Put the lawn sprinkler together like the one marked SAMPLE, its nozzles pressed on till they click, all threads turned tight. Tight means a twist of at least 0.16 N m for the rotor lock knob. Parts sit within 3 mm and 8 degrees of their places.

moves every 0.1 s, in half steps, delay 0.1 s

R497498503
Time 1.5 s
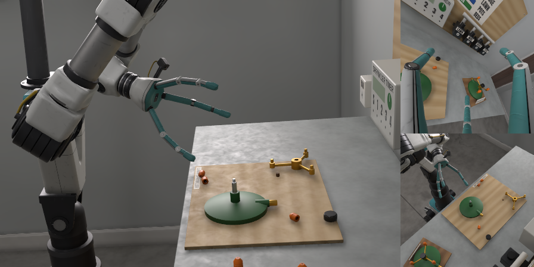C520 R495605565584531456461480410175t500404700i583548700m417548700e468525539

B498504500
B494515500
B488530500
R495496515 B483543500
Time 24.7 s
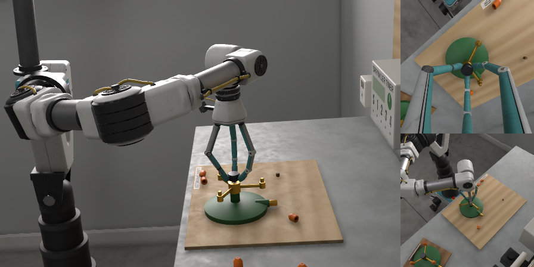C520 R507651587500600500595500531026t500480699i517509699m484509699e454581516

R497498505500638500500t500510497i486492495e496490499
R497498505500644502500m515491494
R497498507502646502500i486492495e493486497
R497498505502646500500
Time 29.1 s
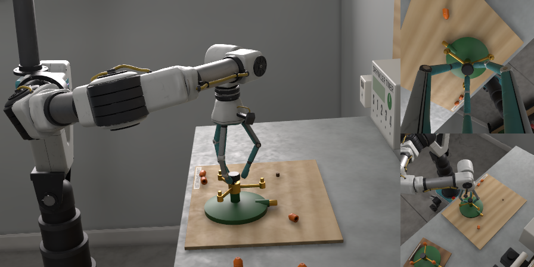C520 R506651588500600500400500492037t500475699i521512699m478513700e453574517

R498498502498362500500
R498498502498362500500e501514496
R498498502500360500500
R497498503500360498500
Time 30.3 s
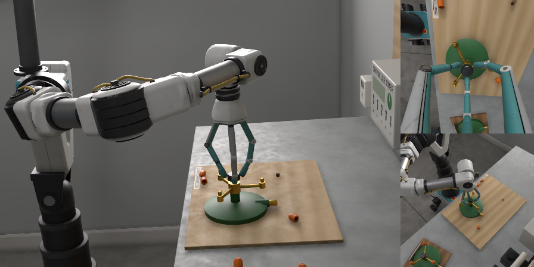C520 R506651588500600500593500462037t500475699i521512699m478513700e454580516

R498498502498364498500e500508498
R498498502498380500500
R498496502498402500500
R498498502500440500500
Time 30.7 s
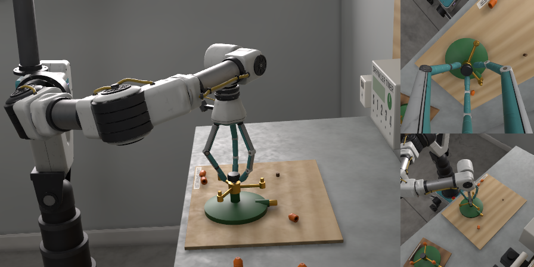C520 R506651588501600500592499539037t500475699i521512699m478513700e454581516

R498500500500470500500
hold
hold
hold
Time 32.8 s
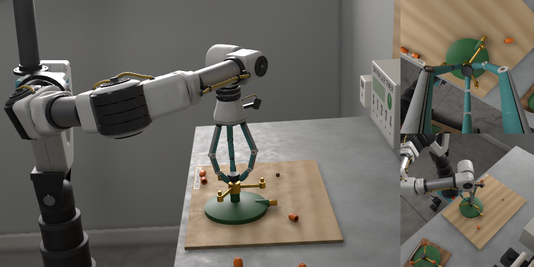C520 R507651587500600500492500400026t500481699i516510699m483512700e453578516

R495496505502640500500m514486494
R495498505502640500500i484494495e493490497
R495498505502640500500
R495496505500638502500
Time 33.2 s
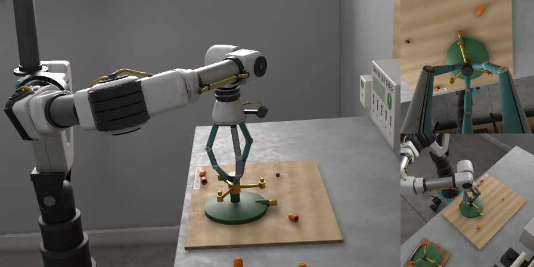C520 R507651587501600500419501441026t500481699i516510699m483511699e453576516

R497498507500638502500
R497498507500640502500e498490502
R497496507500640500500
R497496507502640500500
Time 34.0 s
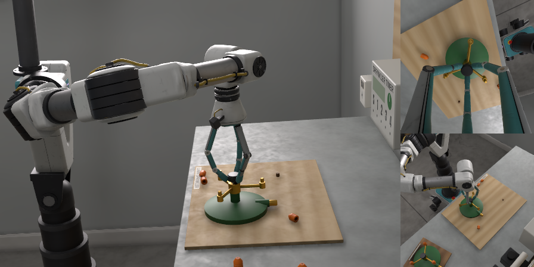C520 R506651587500600500452500588026t500480700i516509699m483510699e452571518

R501498504502636500500e494488499
R501498504502620500500
R501496504502598500500
R501498504500562500500
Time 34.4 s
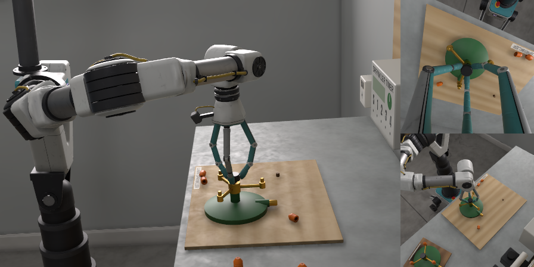C520 R506651587500600500529500596026t500480700i515509699m482509700e452568518

hold
hold
Ri487495496m515490495
hold
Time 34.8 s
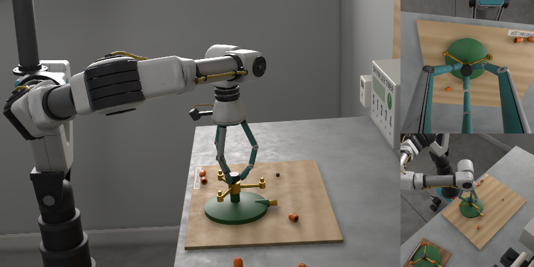C520 R506652587500600500547500588026t500480700i515509699m482509700e452568519

Rt500509497i490496497m511492496
R500496502502492498500t500503499i497499499m504497499
R500496502502480498500t500499500i500501500m499500500
R500498502500450500500t500499500i501501500m499501500
R500498502500416500500t500499500i501501500m498501500
R498498502498388500500t500498500i502501500m498502500e501516494
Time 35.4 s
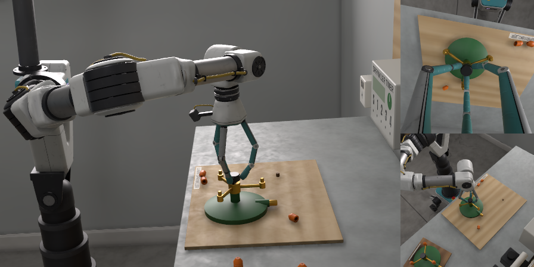C520 R506651588501600500541499591029t500478700i516510699m480509700e451568518

R498498500500372498500t500497500i503501500m497502500
R496498501498364498500i503501500e499512494
R498498502500360498500t500499500i503501500m499501500
R498496502498360498500m501501500
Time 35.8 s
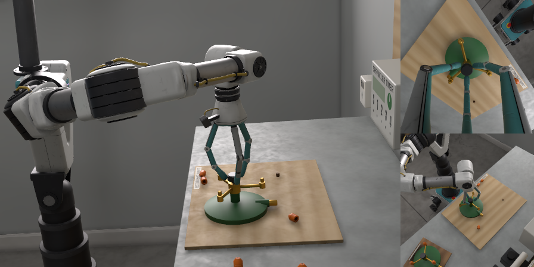C520 R506652587500600500465500593036t500474700i519512699m477512700e452571517

R498498502498360500500e501516494
R498498502498360498500i501500500
R497498503500360500500
R497498503500362498500e499512496
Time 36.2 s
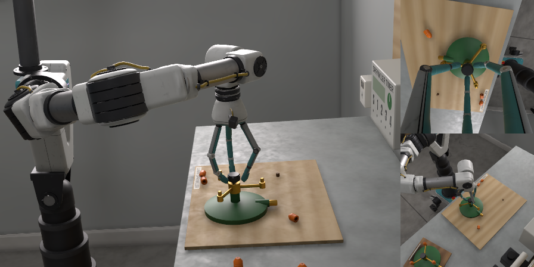C520 R507651587500600500410500544037t500474700i521513699m478513700e452573517

R496498501498362498500
R498496502498360498500
R498496502498360500500
R498498502500360500500e499514494
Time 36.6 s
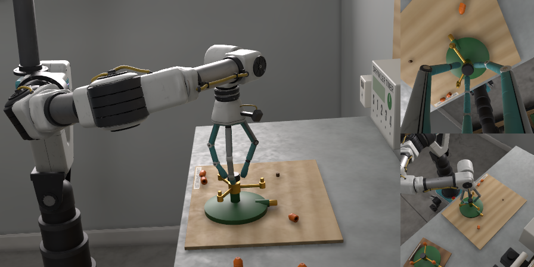C520 R506651588501600500413500451038t500474700i521512699m478513700e453575517

R498498502500362500500
R496498501500360498500
R497498503500360498500
R498498502500360498500e499514496
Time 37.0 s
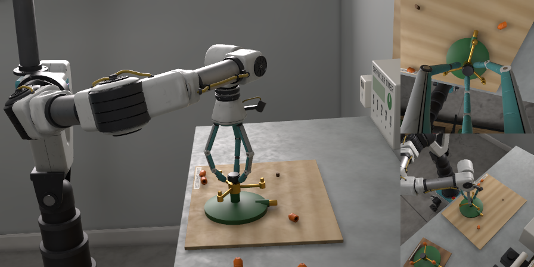C520 R506651588500600500469500405038t500474700i521512699m478513700e453577516

R498498502498362500500
R498496502498362498500
R498498502498360500500e499508496
R498498500500360500500
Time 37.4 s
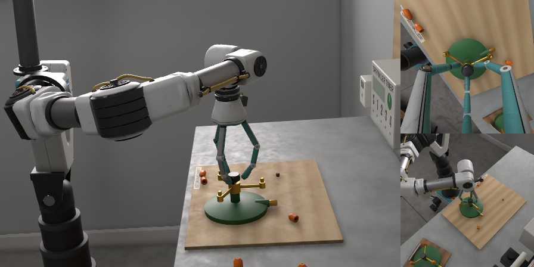C520 R506651588500600500551500414038t500474700i521512699m478513700e454579516

R497498503498360500500
R497498503500360498500
R497498503500364498500e497512497
R498496502500380498500
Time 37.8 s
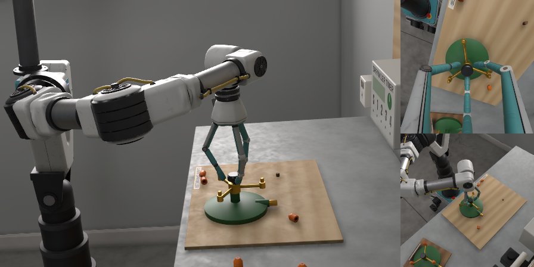C520 R506652588500600500600500493038t500474700i521512699m478513700e454581516

R498496502498402500500
R498498502498440500500
R498498502498472500500
R497498503500492500500
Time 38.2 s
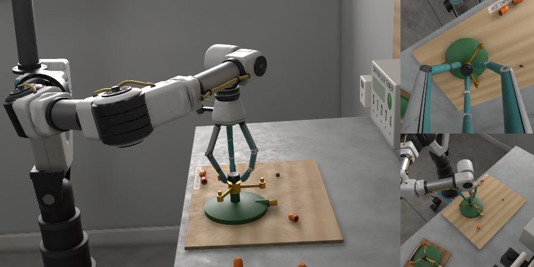C520 R507651588500600500585500553038t500474700i521512699m478513700e454582516

hold
R498498502
hold
Rt500504499i498499500m503498499
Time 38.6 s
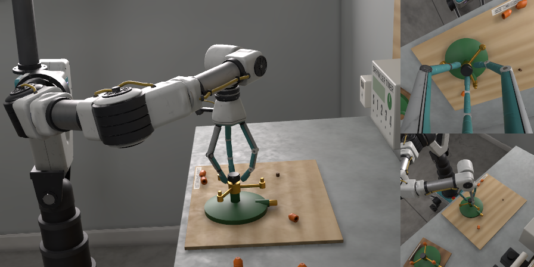C520 R506651588500600500583500556038t500474700i521512699m478513700e454582516

Rt500506499i496498500m505497499
R498498500500504500500t500505500m505497500
R498498500500510500500t500499500i496498500m504498500
R498498500500520500500i496498500m499500500
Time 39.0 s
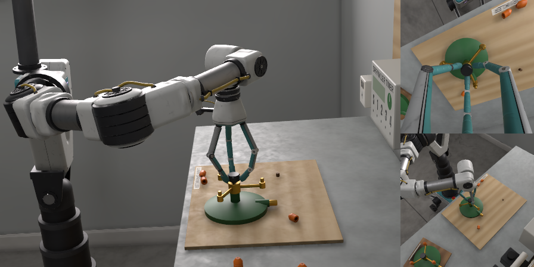C520 R506651588500600500583500556031t500478699i519511699m481511699e454582516

R498498502500550500500i496497500
R498498502500582500500t500504500i497498499m504497499
R498498502500610500500t500508498i492496497m511494497
R498498500500626500500
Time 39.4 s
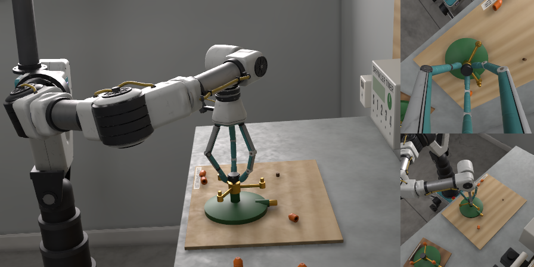C520 R507651587500600500595500532030t500478699i517508700m481511700e454583516

R498498500500636500500t500507498i490497497m510492497
R498498500500640500500i489497497
R497498503500640500500
R497498503502640500500i489498497
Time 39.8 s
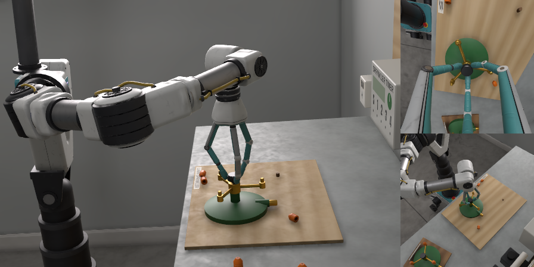C520 R507652587500600500589500454027t500480699i517507699m483512700e454582516

R497498503502638500500
R497498503502638500500m511490496
R497498503500640502500t500507498i487496496m512489495e490464500
R497498503500640502500t500508497i485495495m514488494
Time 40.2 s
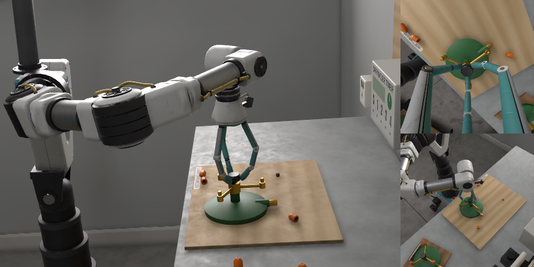C520 R507652587501600500524500403027t500480699i517508699m483512700e454583516

R497496503500640500500t500509498
R497498505502640500500t500507498i487496496m511490496e494486499
R497496505502640500500t500508498i485496495m513489495
R497496505502638500500t500509498i484495495m513488495
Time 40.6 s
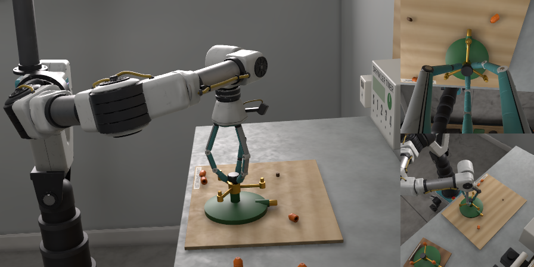C520 R507652587500600500442500418027t500480699i517508699m483512699e453577516

R497498505500638500500e496488501
R499496504500640500500i485496496
R499496506500640500500
R499498506502640500500
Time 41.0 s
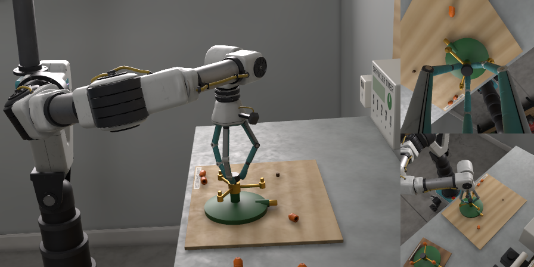C520 R506652587500600500401500489027t500480699i517507699m483511699e453574517

R499498504502638500500e494488499
R499498504502640500500
R501496504500640500500
R501496504500640500500
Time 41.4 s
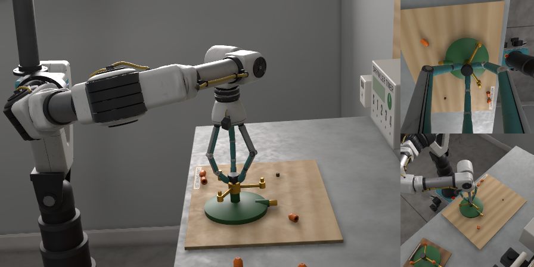C520 R506652587500600500427500568027t500480699i517507699m483511699e452572517

R501498504502638500500e496490501
R501498504502636500500i484496495
R501498504502620500500
R500498502500598500500
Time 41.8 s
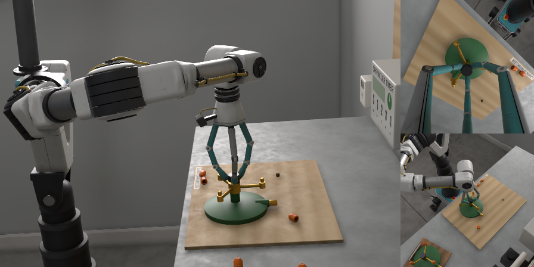C520 R506652587500600500502500600026t500480699i517507699m483511699e452570518

R500498502500562500500e496494499
hold
hold
hold
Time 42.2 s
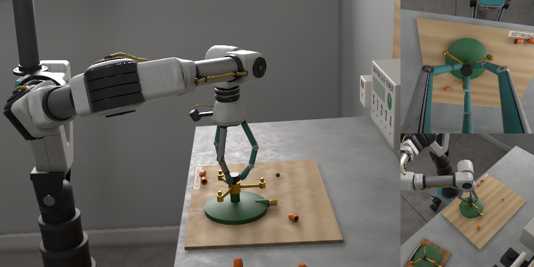C520 R506652587500600500546500589026t500480699i517507699m483511699e452568518

hold
R500498502500492498500t500505499i492499498m507494498
R500498502500480498500t500499500i499500500m500500501
R500498502500450500500i501500500m499501500
R500498500500418500500t500499500i501501500m499501500
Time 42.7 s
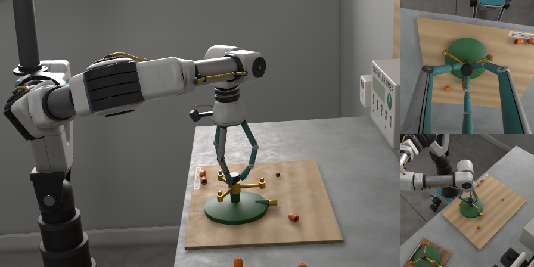C520 R506652587501600500543500591028t500479699i517508699m482511700e451568518

R500498500500388500500t500499500i502501500m498501500e501514496
R498498500498372498500t500498500i502501500m497502500
R497496503498364498500
R497498503498362498500i501499499
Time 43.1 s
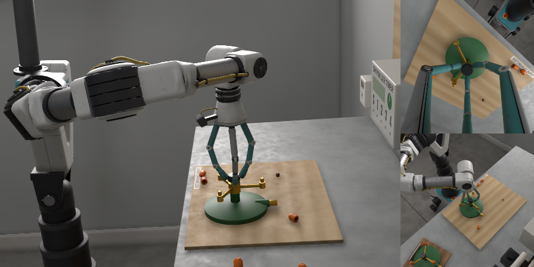C520 R507652587500600500484500599033t500477699i520510700m480512700e452570518

R498498502500360500500i502501500e501518494
R497498503500360500500i501501500
R497496503500362498500i501502500m500499500
R497498503498362498500e499512494
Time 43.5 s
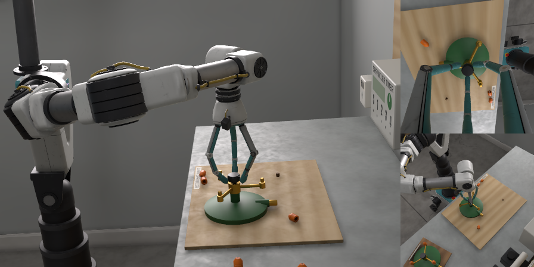C520 R507652587500600500415500553036t500476699i522510699m479513700e452573517

R498498502498362498500i500501500
R498498502498360498500i500501500
R498498502500360500500e499514494
R498498500500360500500
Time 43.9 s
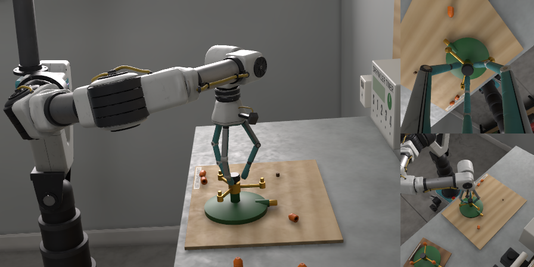C520 R507652587500600500404500471036t500476699i522512699m479512700e453575517

R498496502500362498500
R498496502500362498500
R497498503498362498500e499510496
R497498503498360498500
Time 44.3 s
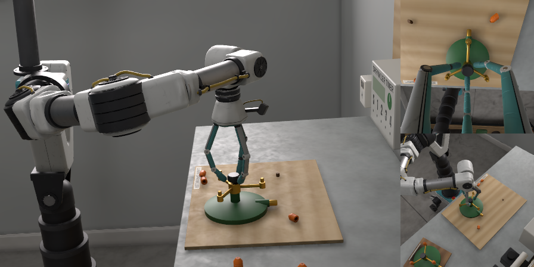C520 R507652587501600500449501414037t500476699i522512699m479512700e453578516

R498498502498360498500
R498498502498360500500e499512494
R498498502500362500500
R498498502500362500500
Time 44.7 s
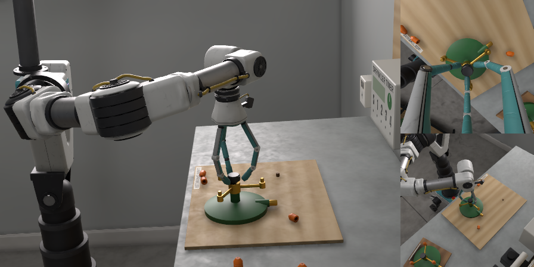C520 R507652587501600500542500409037t500476699i522512699m479512700e453579516

R497498503498360500500e499510496
R498498500498360498500
R498496502498360498500
R497496503500364500500
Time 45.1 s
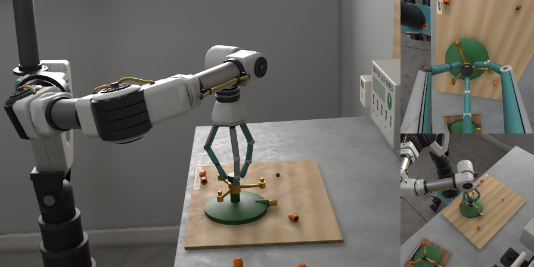C520 R507652587501600500596500472037t500476699i522512699m479512700e454581516

R498496502500380500500e499510496
R498498502498404500500
R498498502498440498500
hold
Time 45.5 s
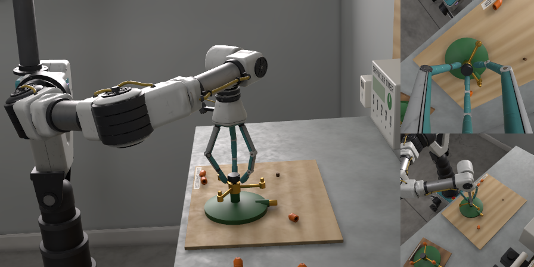C520 R507652587500600500590500545037t500476699i522512699m479512700e454582516

R497498503500492500500
hold
hold
Rt500503500i498499500m503498500
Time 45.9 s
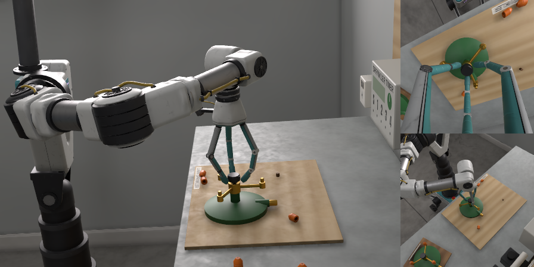C520 R507652587501600500583500556037t500476699i522512699m479512700e454582516

R498498502500504500500t500505500i496498500m505497500
R498498502500510500500t500505500m505497500
R498498502500520500500t500499500i496498500m501499500
R498498502500548500500t500499500i496498500
